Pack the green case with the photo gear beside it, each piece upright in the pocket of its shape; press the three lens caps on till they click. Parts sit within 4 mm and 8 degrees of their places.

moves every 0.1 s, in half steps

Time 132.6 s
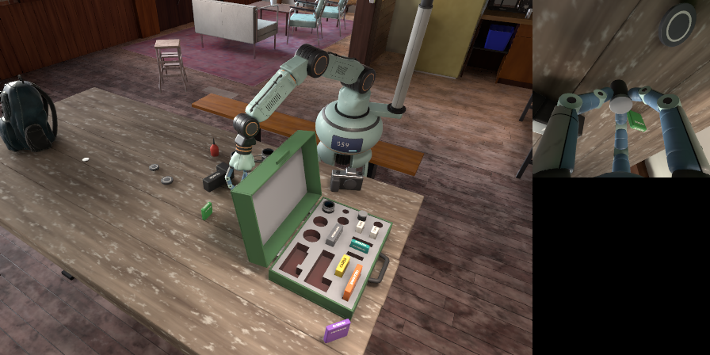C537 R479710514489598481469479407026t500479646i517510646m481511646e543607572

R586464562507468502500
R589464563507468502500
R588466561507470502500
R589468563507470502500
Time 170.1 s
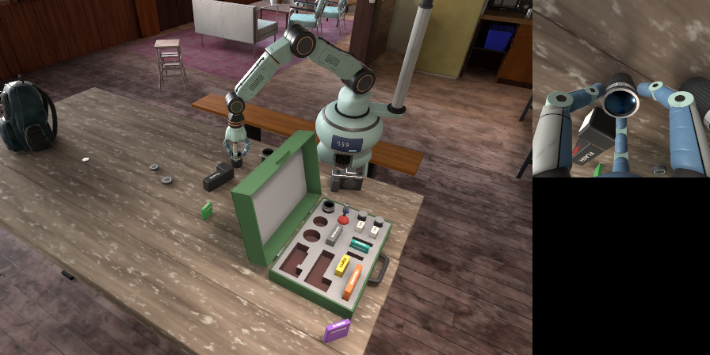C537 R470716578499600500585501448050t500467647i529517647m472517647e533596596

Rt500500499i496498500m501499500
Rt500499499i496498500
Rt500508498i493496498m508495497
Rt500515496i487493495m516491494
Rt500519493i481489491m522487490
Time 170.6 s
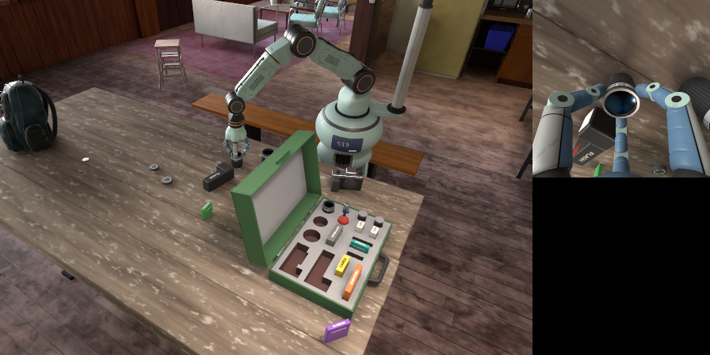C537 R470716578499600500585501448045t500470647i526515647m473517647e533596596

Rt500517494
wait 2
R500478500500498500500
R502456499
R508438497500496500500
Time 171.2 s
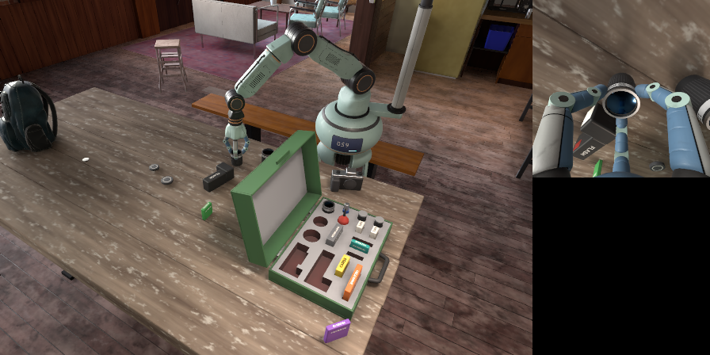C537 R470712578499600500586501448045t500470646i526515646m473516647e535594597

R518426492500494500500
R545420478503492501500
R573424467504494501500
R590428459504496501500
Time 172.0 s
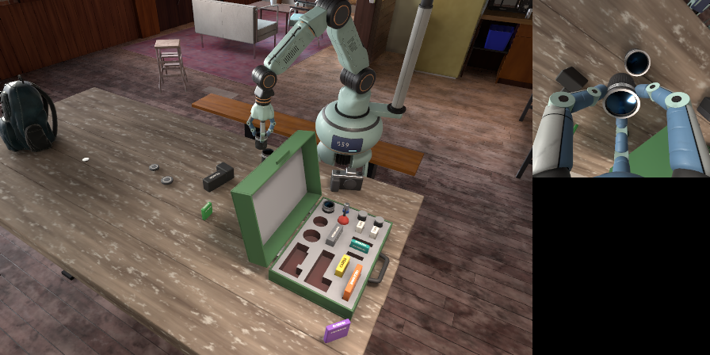C537 R500682565496600505589505455045t500470646i526515646m473516647e565568596

R602446453504494501500
R602452451504490501500
R605456448504486499500
R604462446504480499500
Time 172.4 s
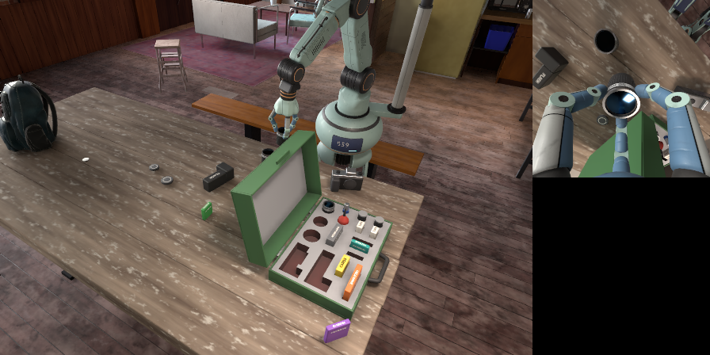C537 R522671554494600508592508462045t500470646i526515646m473516647e580561598

R604468446504476499500
R603476444503472497500
R603484442504466494500
R600494441504462494500
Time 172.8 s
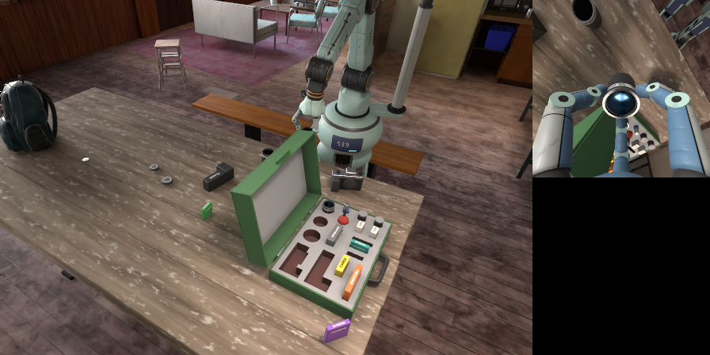C537 R542666544493599509597508479045t500470646i526515646m473516647e590558599

R594502441503458495500
R591510439503454495500
R586516435502452493500
R575522428502450493500
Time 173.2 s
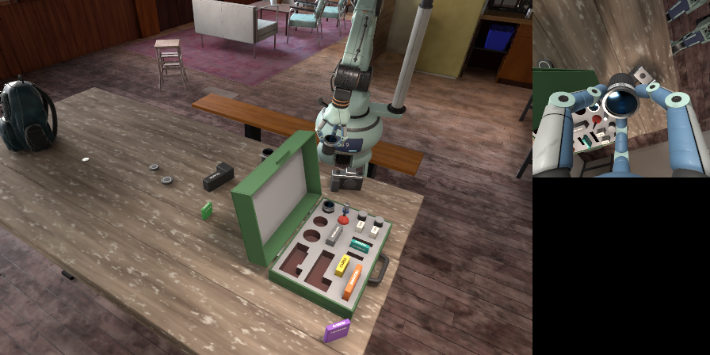C537 R562667531493599510599506512045t500470646i526515646m473516647e594560593

R562526420500450494500
R539534409497454492500
R515540400497458492500
R484544398496466493500
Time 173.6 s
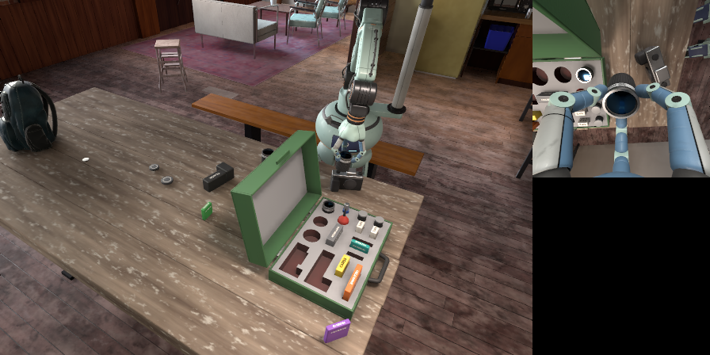C537 R573674510495600508587501549045t500470646i526515646m473516647e594568579

R459548398494474494500
R438548405492482496500
R429548410492486496500
R428550412492488496500
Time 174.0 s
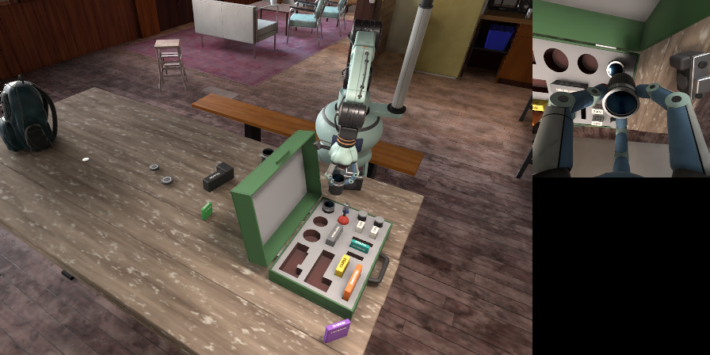C537 R564683492497600505579499561045t500470646i526515646m473516647e586585562

R432554417490488497500
R448552440493490498500
R466550461496492499500
R483546482
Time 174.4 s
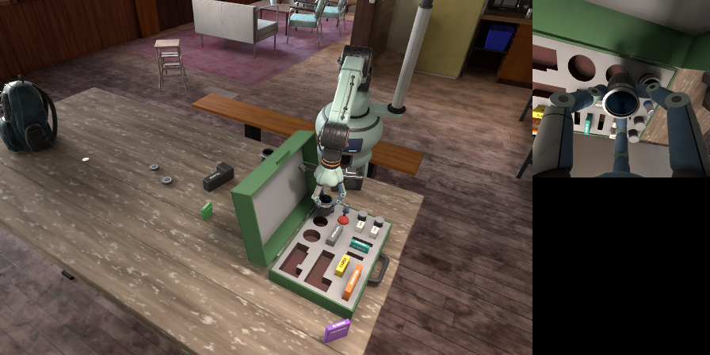C537 R552695477500600501574499567045t500470646i526515646m473516647e579602552

R494540494496498501500
R499522498498498501500
R500506500
hold
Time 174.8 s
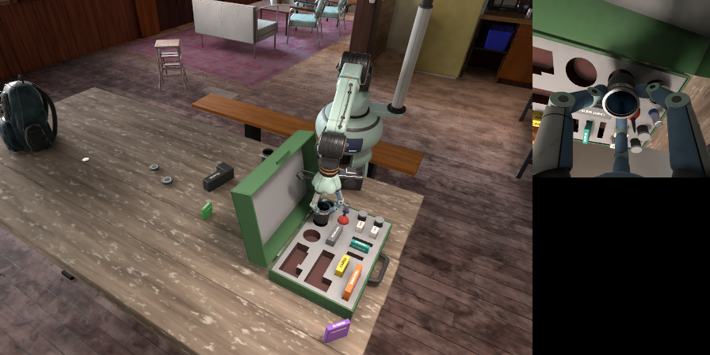C537 R550702475500600500573500569045t500470646i526515646m473516647e578605551

hold
hold
hold
R499498503
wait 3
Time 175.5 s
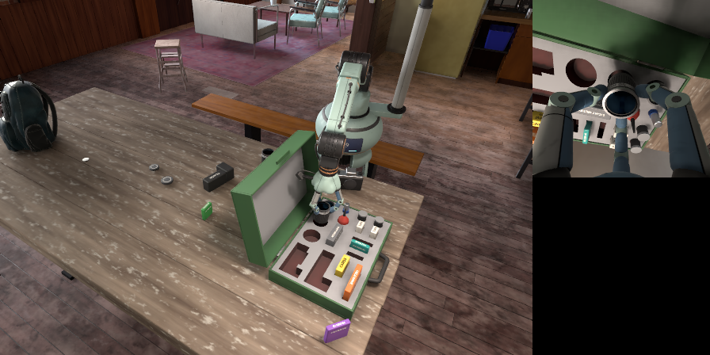C537 R550702475500600500573500569045t500470646i526515646m473516647e578605551

R500502500
R500504500
R499506498
R499506498
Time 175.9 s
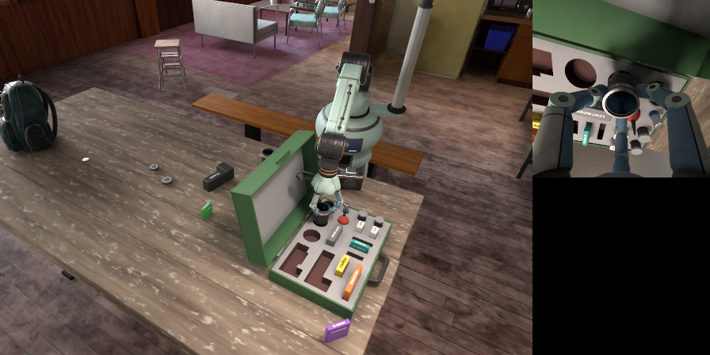C537 R550703475500600500573500569045t500470646i526515646m473516647e578606551

R499506498499500503500
R500508500i481489491m520485491
R502508499
R502510499
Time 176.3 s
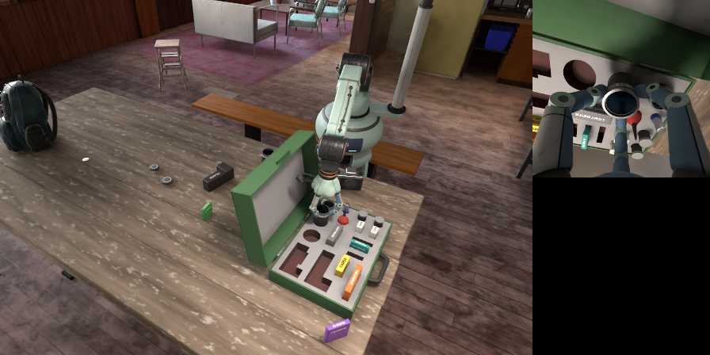C537 R550705475498600499573502569045t500470646i525515646m473515647e578606550

R500510500
R500510500
R500508500
R500508500
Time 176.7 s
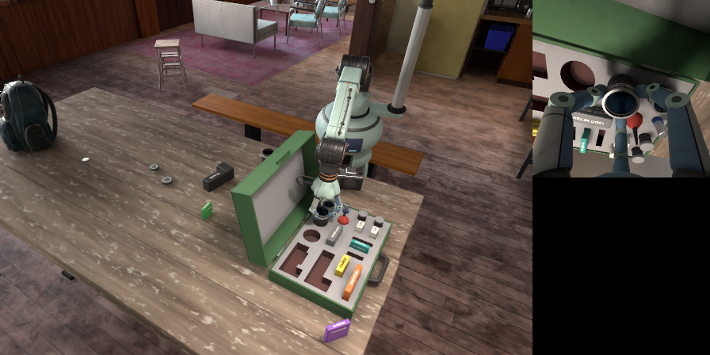C537 R550707475498600499573502569045t500470647i525515646m473515647e578608550

R501510502
R501510502
R500510500
R500510500
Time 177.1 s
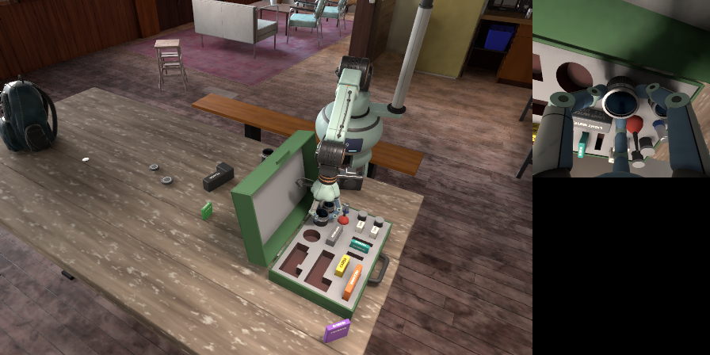C537 R550710475498600499573502569045t500470647i525515646m473515647e578609549

R500510500
R500508500
R500508500
R500510500
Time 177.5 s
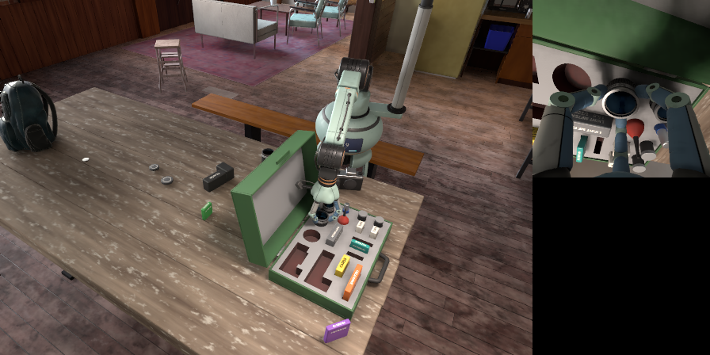C537 R550712475498600499573502569045t500470647i525515646m473515647e578610549

R500508500t499516495i482488492m521487491
hold
hold
R500504500t500508497i491494496m511493496
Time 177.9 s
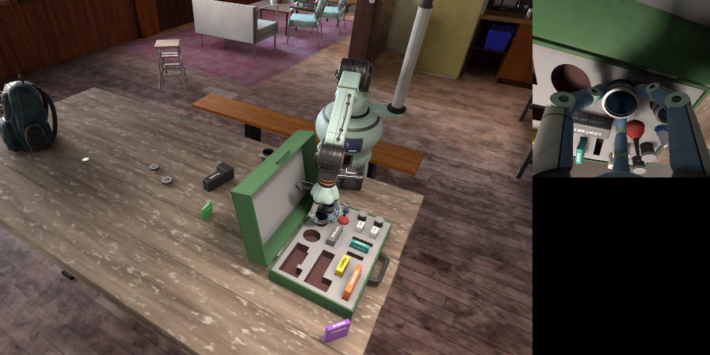C537 R550713475498600499573502569045t500470647i526515646m473515647e578611549

Rt500501500i499500500m499500500
Rt500498500i501501500m498501500
Rt500496500i503502500m496502500
Rt500494500i504503500m496502500
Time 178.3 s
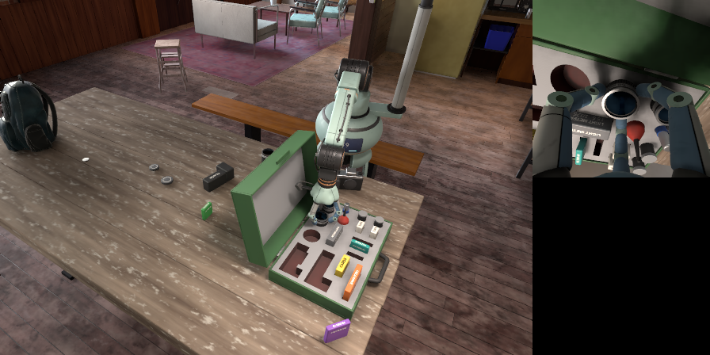C537 R550713475498600499573502569050t500467647i528516646m471517647e578611548

Ri505503500
Rt500498500i503502500
hold
R500488500
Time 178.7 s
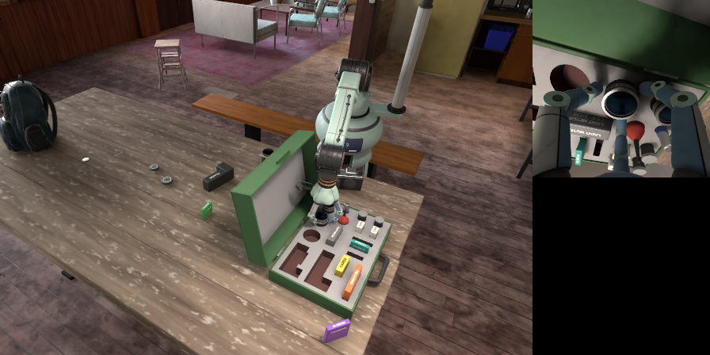C537 R550713475498600499573502569058t500463647i532519646m468519647e578611548

R500468500
R503446501500502500500
R504428505500504500500
R515422518502510499500t500494500i506503501m495503500
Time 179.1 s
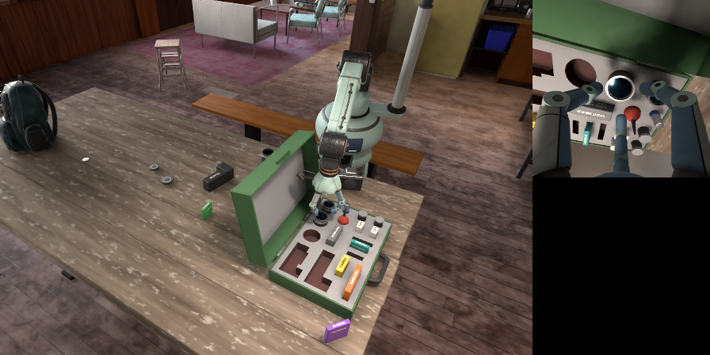C537 R551700476498600499574502567059t500463647i532519646m468519647e579605551

R532424540502518499500i506503501
R550430559503524501500i505503500
R561440574503526503500
R566446581503528503500m499501500
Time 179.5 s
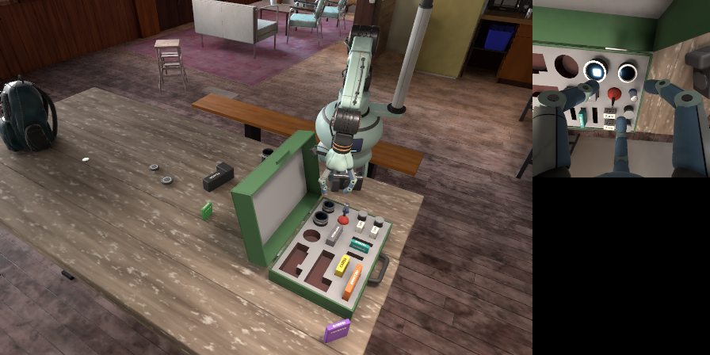C537 R560687487497600500584502555070t500457647i538522647m463521647e585586561

R567452585505530503500
R557456593505532503500
R542458600503530503500
R517464606503526503500
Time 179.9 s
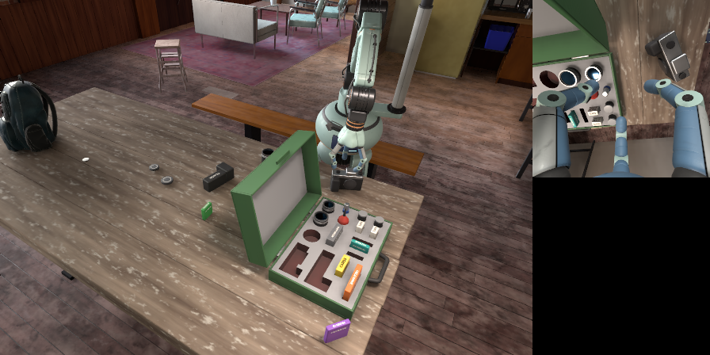C537 R573676510494600502594505532071t500457647i538522647m463522647e593569578

R483470607505520503500
R452478601504514501500
R426488593
R407494582
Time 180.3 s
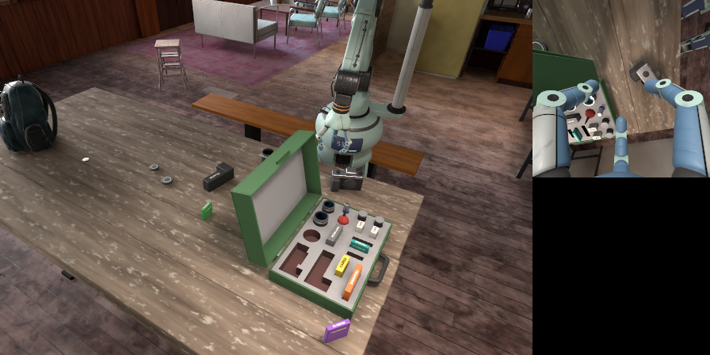C537 R561672531494600504597505524071t500457647i538522647m463522647e593560593

R400500572
R395506563
R388510557
R388514549503502501500
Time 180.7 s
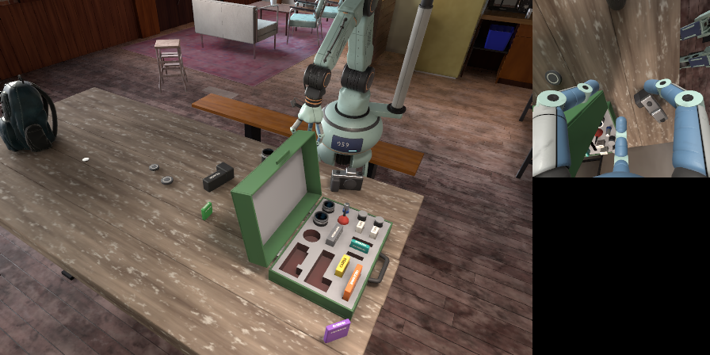C537 R538673544495600504597504524071t500457647i538522647m463522647e587560597

R383520542500504500500
R383526533500504500500
R381530528498504501500
R379532522498506501500
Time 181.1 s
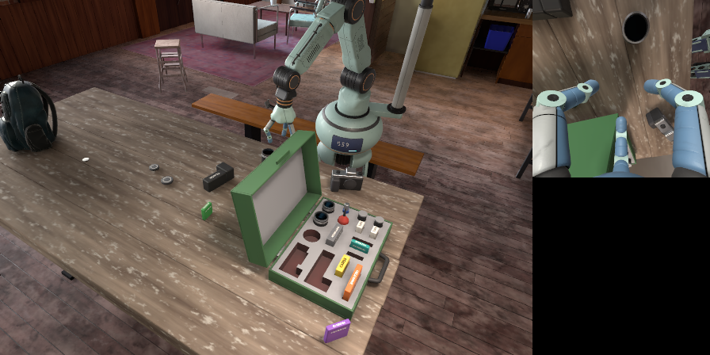C537 R517678550496600504598503522071t500457647i538522647m463522647e574565594

R379536518498508501500
R383540510498510501500
R383542504498510501500
R382544502497510499500
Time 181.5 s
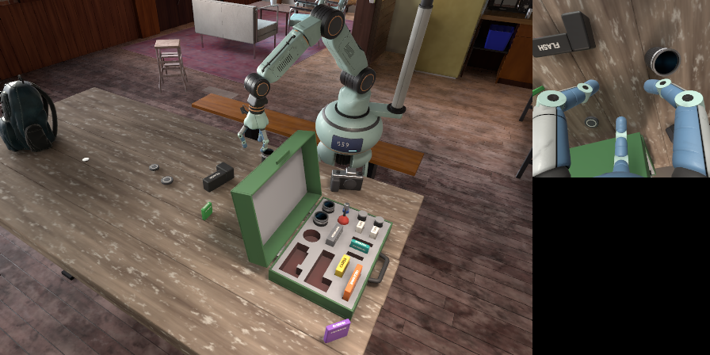C537 R488687553498600502599501514071t500457647i538522647m463522647e556577589

R382548502497510499500
R385552503496510499500
R391554501496510501500
R410556501498510501500
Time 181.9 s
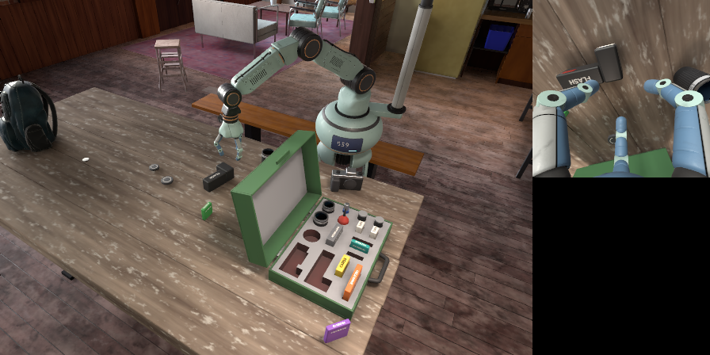C537 R467696553500600501600500507071t500457647i538522647m463522647e538597588

R439556502498508501500
R466552501
R487546500499502503500
R497532499
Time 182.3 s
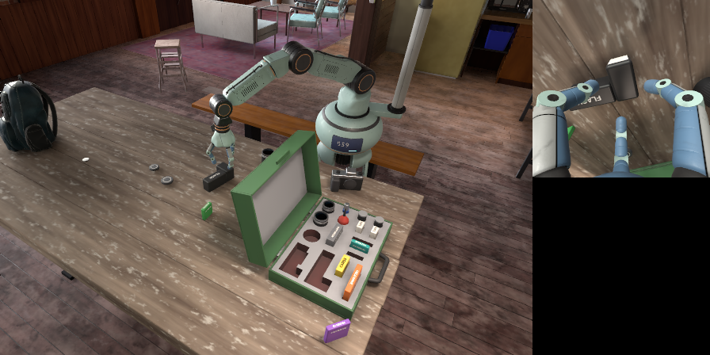C537 R459708553500600500600500503071t500457647i538522647m463522647e531609587

hold
R500504500
hold
hold
R502512499
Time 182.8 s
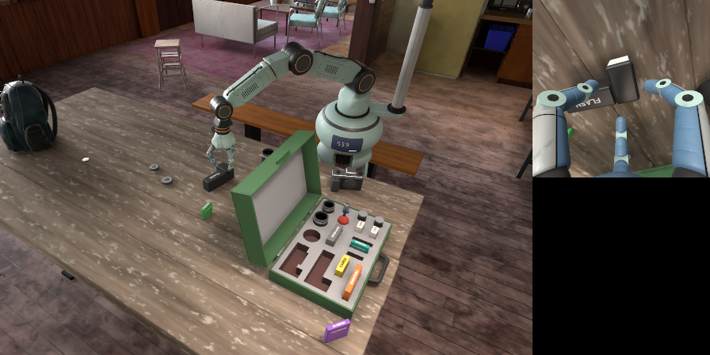C537 R459709553500600500600500503071t500457647i538522647m463522647e531610587

R504524499
R504530499
R500528500
R500524500
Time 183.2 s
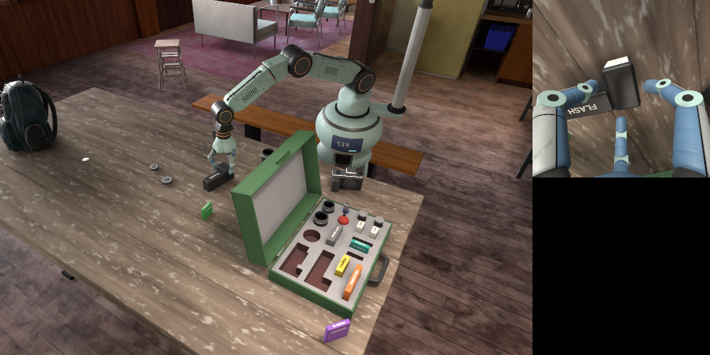C537 R459715553500600500600500503071t500457647i538522647m463522647e530613586

R500520500
hold
hold
R500500500t500506500i496497500m504497500
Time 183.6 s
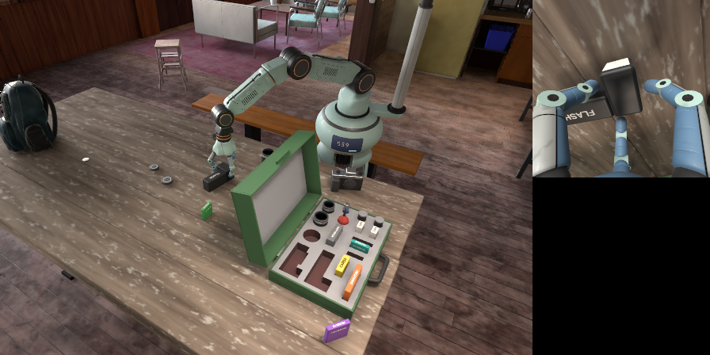C537 R459718553500600500600500503071t500457647i538522647m463522647e529614586

hold
Rt500506500i496497500m504497500
Rt500506500i495498500m505497500
Rt500506500i495498500m505498500
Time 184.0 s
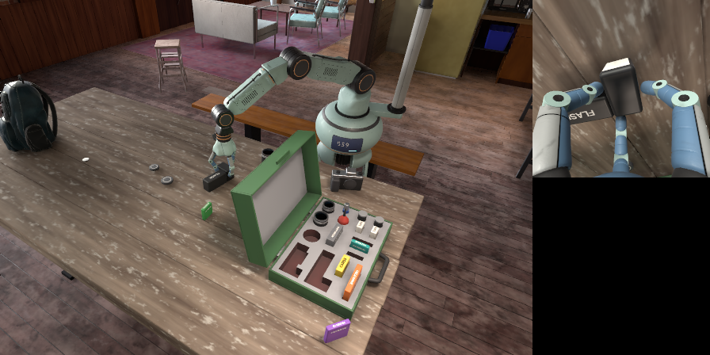C537 R459718553500600500600500503059t500464647i533519647m467519647e529614586

Rt500506500i495498500m505498500
Rt500501500i496497500m505497500
Ri500499500m505497500
Rt500502499i499499499m501499499
Rt500511497i490494497m509495497
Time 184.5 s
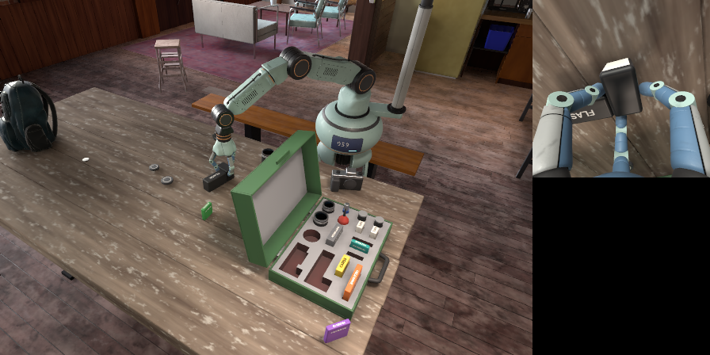C537 R459718553500600500600500503050t500468647i530518647m473516647e529614586

Rt500518494i480488492m518490492
Rt500523491i474484488m524486488
Rt500521491
hold
Rt500520492
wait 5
R500496500
hold
hold
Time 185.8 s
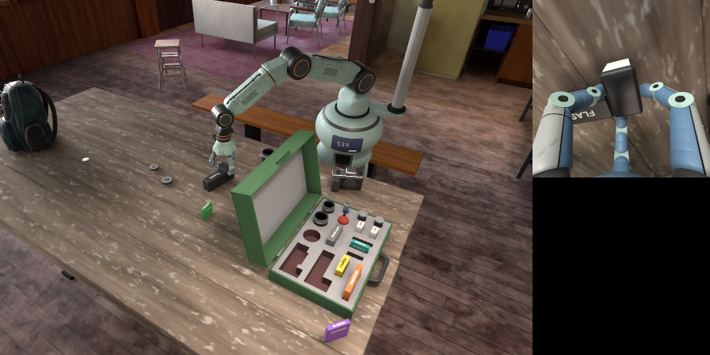C537 R459718553500600500600500503047t500470646i529518646m474516646e529614586

hold
R500480500500502500500
R503460501500504500500
R518444502500508500500
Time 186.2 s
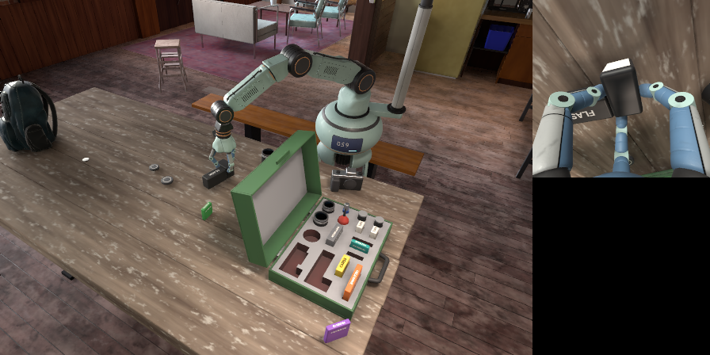C537 R460712553500600500600500501047t500470646i529518646m474516646e530612586

R537440504500512500500
R561434507500516500500
R583430508500520500500
R596432508500522500500
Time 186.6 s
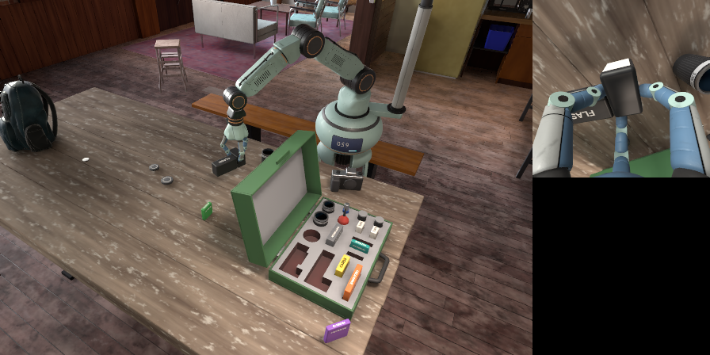C537 R472700555500600500599500490047t500470646i529518646m474516646e540594588

R599438505500520500500
R602444501499520498500
R605448498499520498500i477483489m523485489
R608452495499518498500
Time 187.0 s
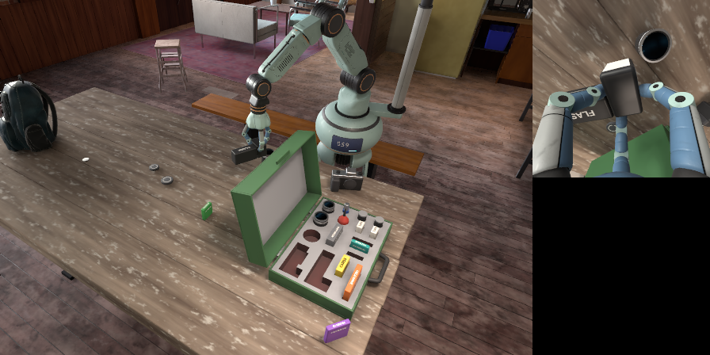C537 R497687555499600500596501473047t500470646i529518646m474515646e557576591

R609456491499516498500
R608460489501516497500
R610462488502518499500
R613466489500518500500
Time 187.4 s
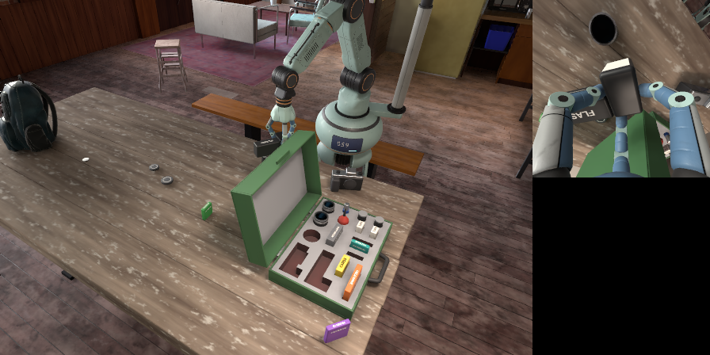C537 R520678553499600500592501460047t500470646i529517646m474515646e574564595

R613472489499516498500
R614480489499518498500
R613488489499522498500
R611500492499524498500
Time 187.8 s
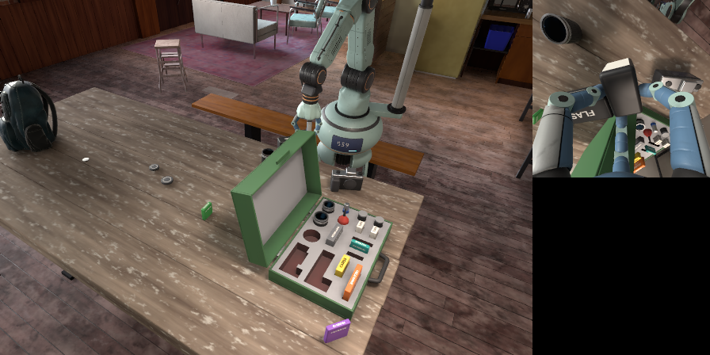C537 R542675551499600500586501449047t500470646i529517646m474515646e588558601

R608512495499522498500
R592516496499520498500
R568516496499516498500
R543518496499512498500
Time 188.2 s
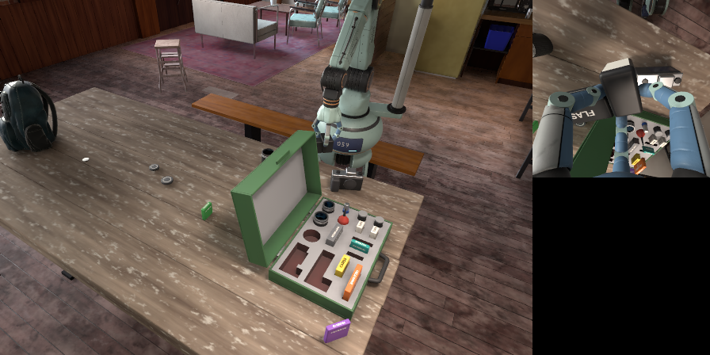C537 R561678550499600500577500437047t500470646i529517646m474515646e595556604

R525518498500508500500
R511510501502504499500
hold
hold
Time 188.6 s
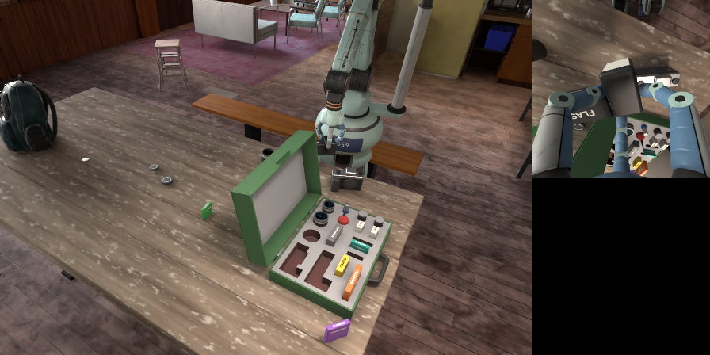C537 R565681550500600501575500434047t500470646i529517646m474515646e595556603

hold
hold
R499500498
hold
hold
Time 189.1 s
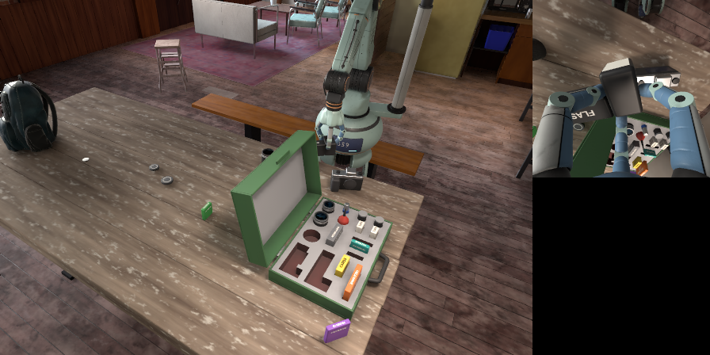C537 R565681549500600500575500434047t500470646i529517646m474515646e594556603

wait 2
B500501499
B500503497
B501505495
B501506493
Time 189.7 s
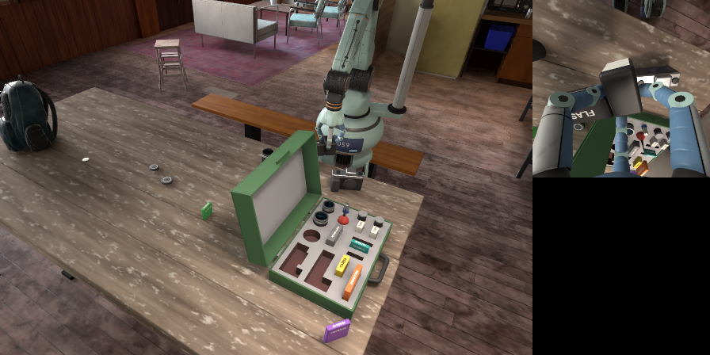C537 R565681549500600500574500433047t500470646i529517646m474515646e595556602

B501508492
B501510490
B501512488
B501513485
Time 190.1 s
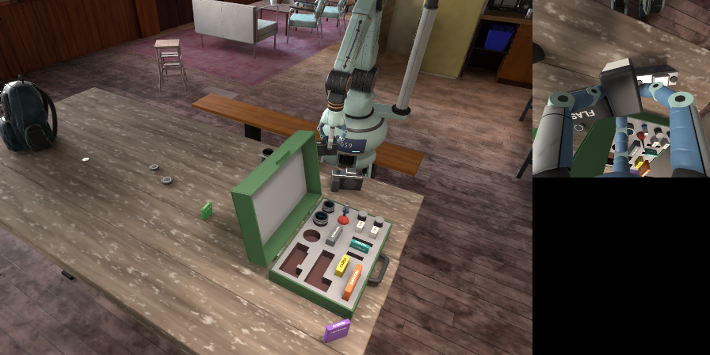C537 R567681549500600500572500431047t500470646i529517646m474515646e599556601

B501514484
B502517482
B502519480
B502520478
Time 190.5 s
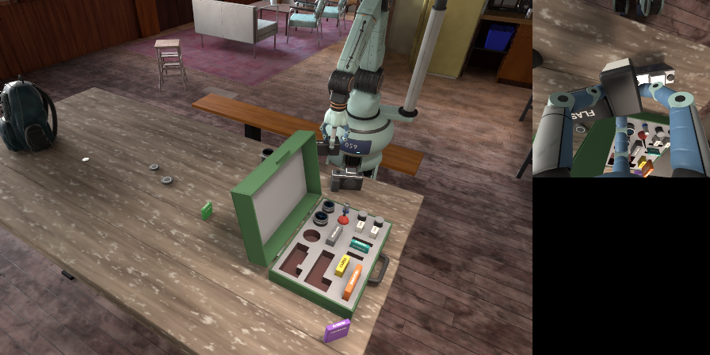C537 R569681549500600500568500427047t500470646i529517646m474515646e604556599

B502521477
B503522476
B503524474
B503526472
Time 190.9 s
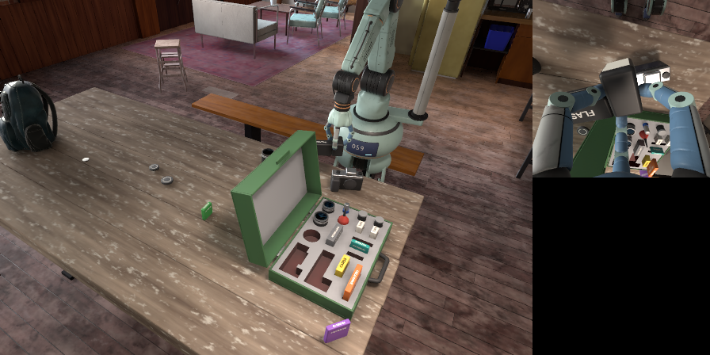C537 R573681548500600500563500422047t500470646i529517646m474515646e611556596

B503528470
B503529469
B503530468
B504531467
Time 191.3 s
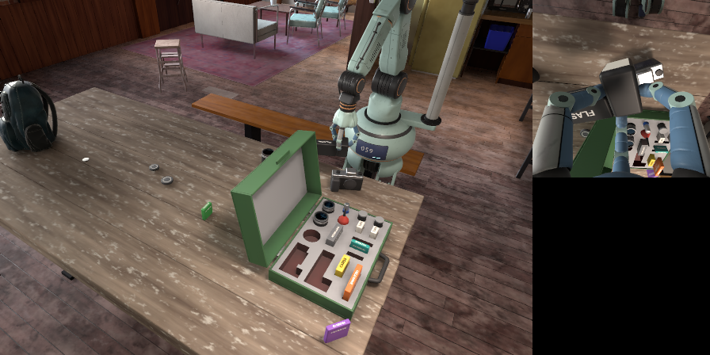C537 R577681547500600500556500417047t500470646i529517646m474515646e620556591

B504532465
B504533463
Rm522484489 B504534463
B504535462
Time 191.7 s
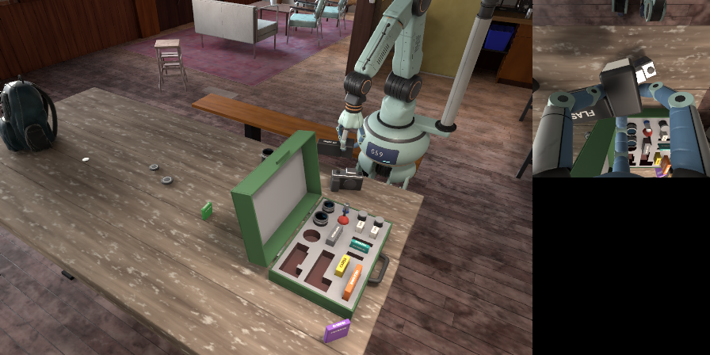C537 R583681545500600500546500411047t500470646i529517646m474515646e630556584

B504536461
R500498500501500502500 B505537460
B505538460
B505539458
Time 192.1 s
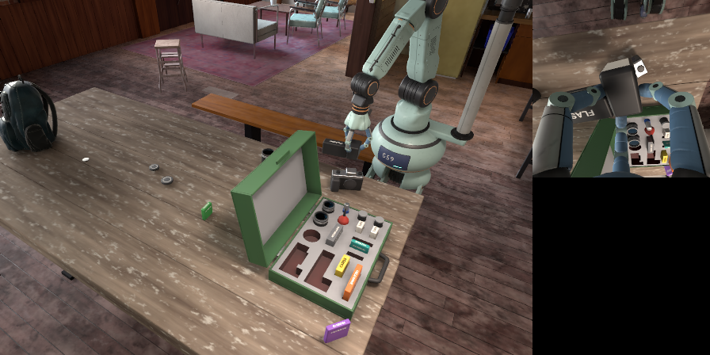C537 R588681543500600500536500407047t500469647i529517646m474515646e640556575

B505539457
B505539457
B505539457
B505540457
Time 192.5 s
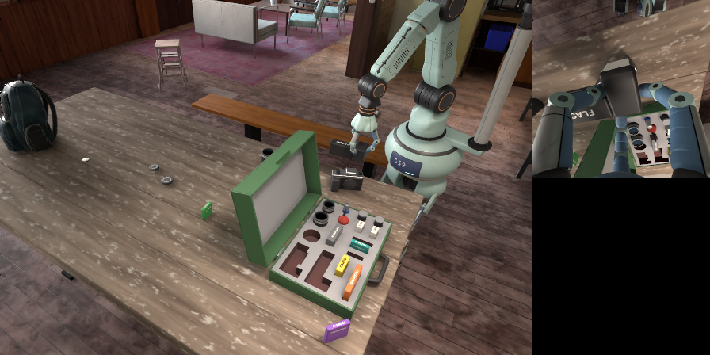C537 R593681539500600500524500403047t500469647i529517646m474515646e649556565

B505541456
B505541456
B505540457
B505541456
